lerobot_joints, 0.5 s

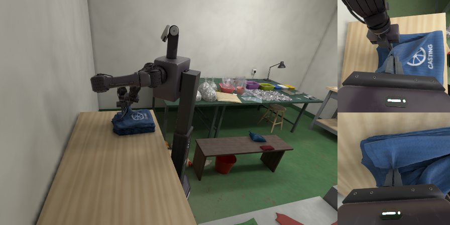R joints 75 12 -104 70 -63 8 18, 456 14 87, -20 23 -95, -76 -65 0, 2. L joints 81 40 -103 134 -60 -45 115, 378 36 220, 46 -28 -84, -78 -58 -23, 3. Torso joints 853. Base. Camera -385 1122 852, 31 -83 -46, -91 -39 9
{"right_j1.pos": 74.6, "right_j2.pos": 12.2, "right_j3.pos": -104.3, "right_j4.pos": 70.3, "right_j5.pos": -63.1, "right_j6.pos": 8.0, "right_j7.pos": 17.6, "right_grip.pos": 2, "left_j1.pos": 81.2, "left_j2.pos": 39.7, "left_j3.pos": -102.6, "left_j4.pos": 133.6, "left_j5.pos": -60.1, "left_j6.pos": -45.0, "left_j7.pos": 115.0, "left_grip.pos": 3, "t1.pos": 852.5, "forward.pos": 0.0, "left.pos": 0.0, "turn_left.pos": 0.0}

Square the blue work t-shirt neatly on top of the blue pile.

{"right_j1.pos": 74.0, "right_j2.pos": 11.7, "right_j3.pos": -104.4, "right_j4.pos": 69.2, "right_j5.pos": -63.0, "right_j6.pos": 9.7, "right_j7.pos": 16.0, "right_grip.pos": 0, "left_j1.pos": 81.2, "left_j2.pos": 39.7, "left_j3.pos": -102.6, "left_j4.pos": 133.6, "left_j5.pos": -60.1, "left_j6.pos": -45.0, "left_j7.pos": 115.0, "left_grip.pos": 5, "t1.pos": 852.5, "forward.pos": 0.0, "left.pos": -0.1, "turn_left.pos": 0.0}
